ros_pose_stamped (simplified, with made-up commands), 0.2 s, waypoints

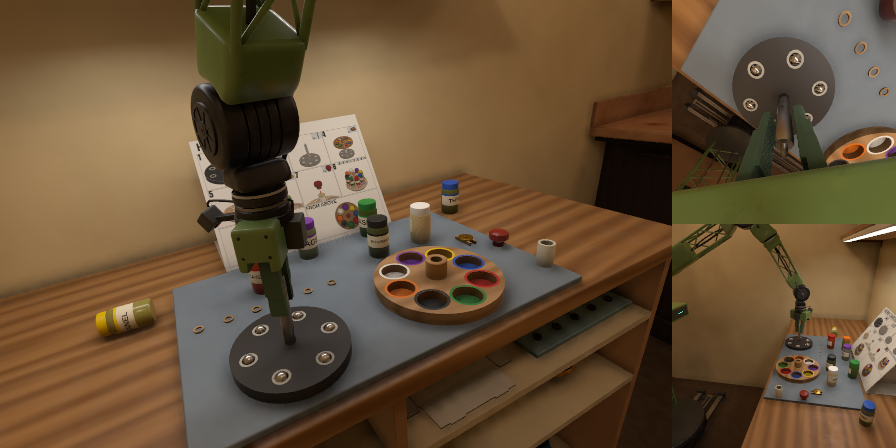R 913 190 92, 0 0 -100, 87 -49 0, 25. Base. Camera 512 274 372, 84 -37 -39, -44 -89 -11
pose: {position: {x: 0.9130, y: 0.1904, z: 0.0918}, orientation: {x: 0.865, y: 0.503, z: 0.001, w: 0.002}}
gripper: {position: 0.0247}
base: {forward: 0.0000, left: 0.0000, turn_left: 0.000}

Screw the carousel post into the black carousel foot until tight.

pose: {position: {x: 0.9129, y: 0.1902, z: 0.0916}, orientation: {x: 0.656, y: 0.755, z: 0.001, w: 0.002}}
base: {forward: 0.0000, left: 0.0005, turn_left: 0.001}
